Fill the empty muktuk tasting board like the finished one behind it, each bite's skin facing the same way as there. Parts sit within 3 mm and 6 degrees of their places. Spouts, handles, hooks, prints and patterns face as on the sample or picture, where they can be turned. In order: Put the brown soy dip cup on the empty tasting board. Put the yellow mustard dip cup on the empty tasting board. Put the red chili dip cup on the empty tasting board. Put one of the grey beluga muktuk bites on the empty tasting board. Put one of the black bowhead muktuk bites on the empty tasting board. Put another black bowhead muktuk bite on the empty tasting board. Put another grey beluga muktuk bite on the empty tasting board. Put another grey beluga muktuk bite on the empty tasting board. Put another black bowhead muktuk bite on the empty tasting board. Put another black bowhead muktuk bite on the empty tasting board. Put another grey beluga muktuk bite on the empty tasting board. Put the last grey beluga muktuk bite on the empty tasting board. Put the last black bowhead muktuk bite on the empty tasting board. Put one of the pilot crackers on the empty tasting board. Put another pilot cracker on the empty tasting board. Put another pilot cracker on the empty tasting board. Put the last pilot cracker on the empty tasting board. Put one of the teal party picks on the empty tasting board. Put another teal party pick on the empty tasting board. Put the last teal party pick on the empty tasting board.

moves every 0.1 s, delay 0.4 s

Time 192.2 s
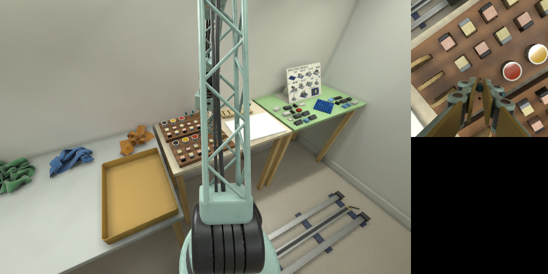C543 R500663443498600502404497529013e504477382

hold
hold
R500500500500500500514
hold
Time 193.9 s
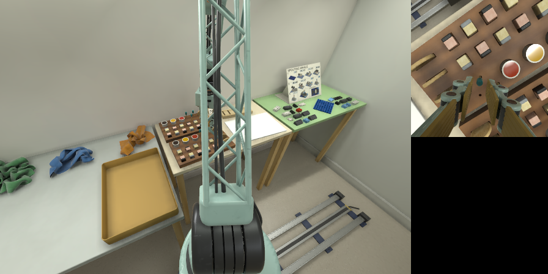C543 R502655445497600503404497529027e505473377

R546502546499508500500
R547501547500509500500
R547501547501509499500
R546501547501509499500
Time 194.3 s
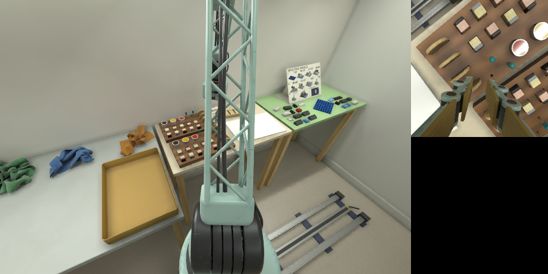C543 R515652457497600501407497537027e513477381

R546501548501509499500
R547501548501509499500
R546501547502508498500
R546501547502508498500
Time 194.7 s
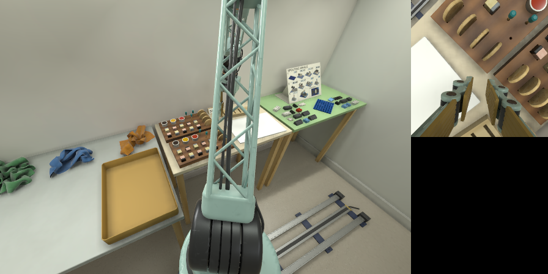C543 R532652474496600499412497547027e521484389

R547502548501509499500
R547502548501509499500
R547502547502508499500
R545501547502508499500
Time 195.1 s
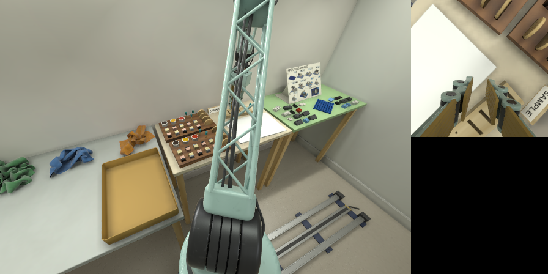C543 R553652495496600498419498558027e535500402

R545503545502508499500
R539507540502507499500
R531510532502506498500
R519513521502504498500
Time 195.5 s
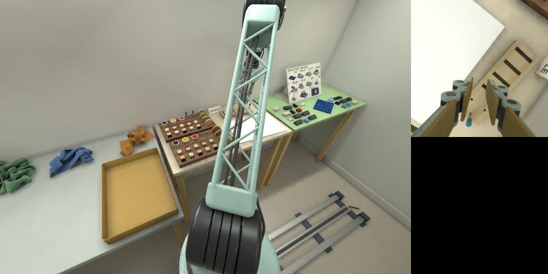C543 R573652514495600498426498568027e546519413

R509513512
R503508505
hold
hold
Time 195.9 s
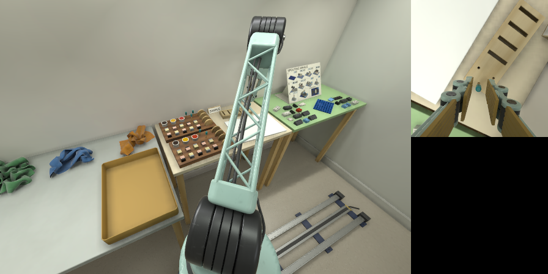C543 R586655526495600497432499574027e554538421

hold
R500505501
R500510501
R500516500
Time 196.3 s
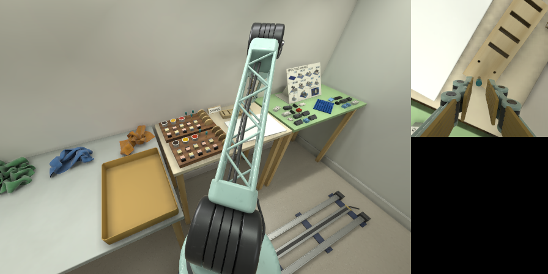C543 R587657528496600499432498574027e554539421

R500517500501501501500
R500515500
R500513500500500500500
R500509500
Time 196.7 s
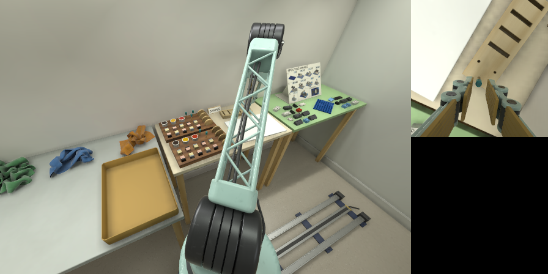C543 R587660528497600499432498574027e554540422

R500506500
hold
hold
hold
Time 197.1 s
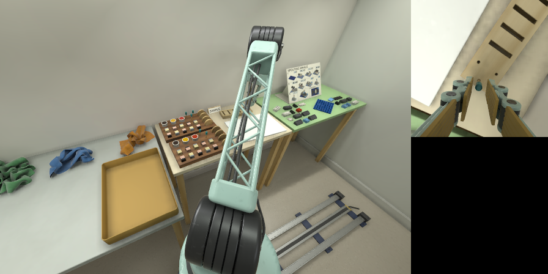C543 R587666528496600499433498574027e555543423

R500500500500500500484
hold
hold
hold
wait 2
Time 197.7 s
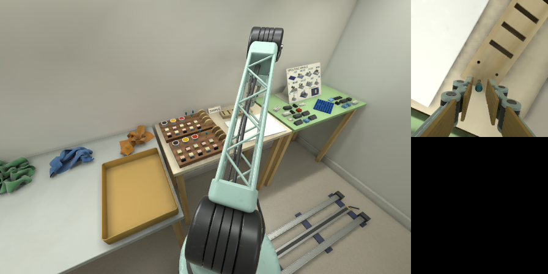C543 R587666528496600499433498574027e555543423

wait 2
R500496500
R500490500
R500477500
R498469499
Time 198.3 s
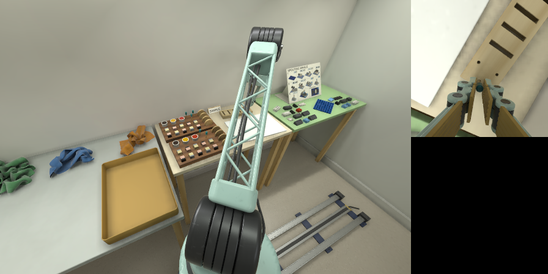C543 R587666528496600499433498574013e555543423

R491469493
R482478485
R470490473500500500500
R460496464
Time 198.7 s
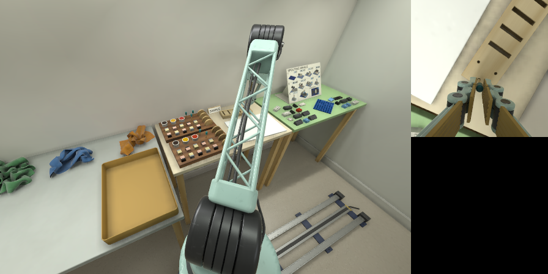C543 R587658528496600500433498574013e554539421

R453498457
R450499456
R449499455499500501500
R450499455499500501500
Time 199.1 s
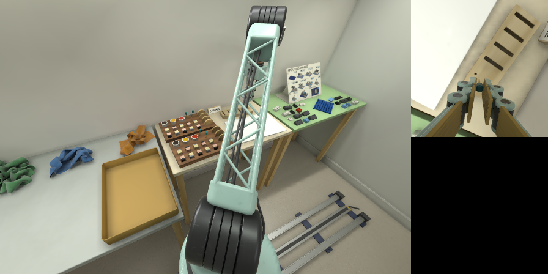C543 R575653518496600501433497574013e547521414

R450499454
R449499455
R449500455498500501500
R449500456
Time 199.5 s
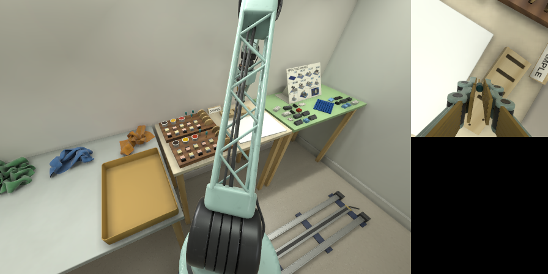C543 R557653502497600502433496574013e538506406

R450500455
R449500455
R450499456
R451500457499500501500
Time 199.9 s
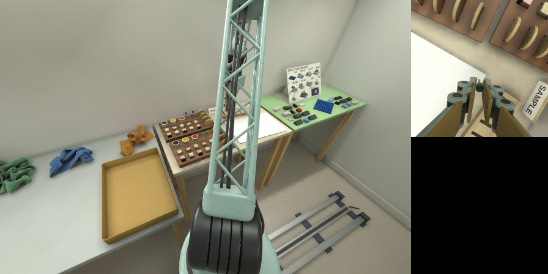C543 R534653482497600503433496574013e523488394

R458504462
R466509469
R478513482
R488513491
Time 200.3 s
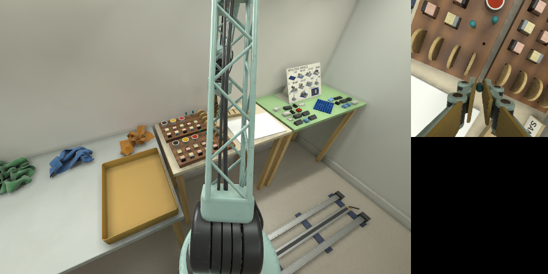C543 R515653466497600503433496574013e514481386

R496508498
hold
hold
hold
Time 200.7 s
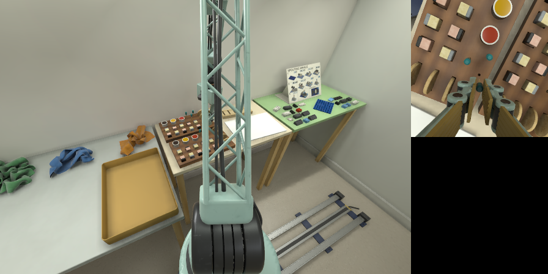C543 R502657455498600503433496574013e505477382

R500503500500500501500
R501506500
R501509500
R500510500
